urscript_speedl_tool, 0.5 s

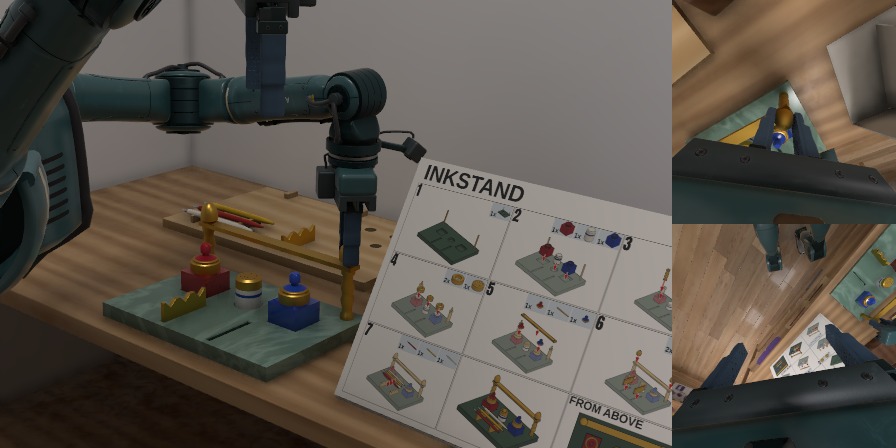R -60 211 1020, 0 100 0, -17 0 98, 110. L 31 497 1373, -1 100 0, 13 0 -99, 24. Base. Camera 613, 1 32 95, 100 -3 0

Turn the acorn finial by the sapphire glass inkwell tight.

speedl(in_tool([0.000, 0.000, 0.000, 0.00, 0.00, 0.00]), a=5) # right
rq_move(0) # right
speedl(in_tool([0.000, -0.001, 0.000, 0.00, 0.01, 0.84]), a=5) # left
rq_move(165) # left
set_base([0.000, 0.000, 0.000])
